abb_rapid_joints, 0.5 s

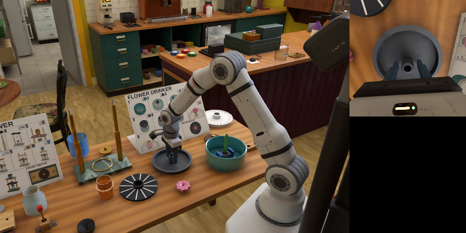R joints -3 33 109 1 38 -69, 568 40 32, 0 0 -100, 95 -31 0, 51. Torso joints 394. Base. Camera -173 786 818, 61 -63 -48, -73 -69 -1
MoveAbsJ [-3.4,32.9,108.7,0.5,38.4,-68.9], vmax, fine, tool0;
g_MoveTo 50.6;
Set_torso [394.2];
Set_base [0.0,0.0,0.0];

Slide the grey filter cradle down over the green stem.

MoveAbsJ [-3.2,32.9,109.1,1.0,37.7,-69.4], vmax, fine, tool0;
g_MoveTo 0.0;
Set_base [-0.1,0.0,0.0];
